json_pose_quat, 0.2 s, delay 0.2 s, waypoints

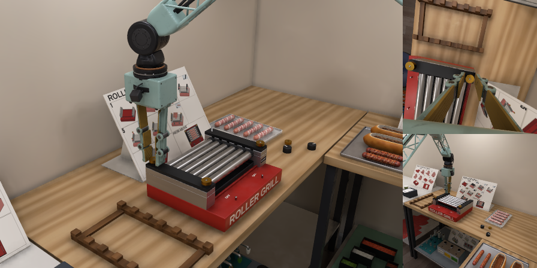R 913 295 144, 0 0 -100, 100 8 0, 34. Base. Camera 195 1043 688, 54 -73 -42, -80 -60 1
{"arm": {"position": [0.913, 0.295, 0.144], "rotation": [0.001, -0.680, -0.733, -0.001], "gripper": 0.034}, "base": [0.000, 0.000, 0.000]}

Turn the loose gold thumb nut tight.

{"arm": {"rotation": [0.001, -0.392, -0.920, 0.000]}}
